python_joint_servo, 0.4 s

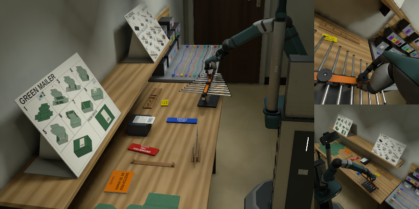R joints -60 22 101 18 4, 343 526 170, -2 3 -100, 54 84 1, 11, tips 16 30 124, 16 66 125, 7 45 63. Torso joints 518. Base. Camera -1736 335 1025, 86 23 -45, 23 -97 -7
arm.servo_j([-1.049, 0.390, 1.767, 0.323, 0.062])
arm.gripper.move(0.011)
arm.move_thumb(0.016, 0.030, 0.124)
arm.move_index(0.016, 0.066, 0.125)
arm.move_middle(0.007, 0.045, 0.063)
torso.move(0.518)
base.move(0.000, 0.000, 0.000)

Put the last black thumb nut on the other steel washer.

arm.servo_j([-1.049, 0.402, 1.777, 0.300, 0.061])
arm.gripper.move(0.000)
arm.move_thumb(0.017, 0.039, 0.122)
arm.move_index(0.016, 0.057, 0.122)
